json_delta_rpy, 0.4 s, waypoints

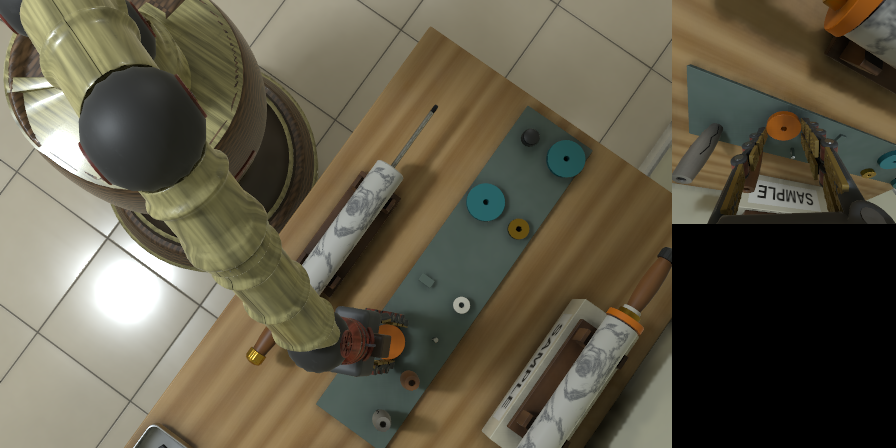R 567 -111 43, 34 16 -93, -43 90 0, 54. Base. Camera 467 -99 1352, -6 7 -100, 83 56 -1

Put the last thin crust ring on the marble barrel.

{"arm": {"position": {"x": -6.8, "y": 24.4, "z": 42.1}, "rotation": {"roll": -5.6, "pitch": 4.1, "yaw": 3.1}, "grip": 0.35}}
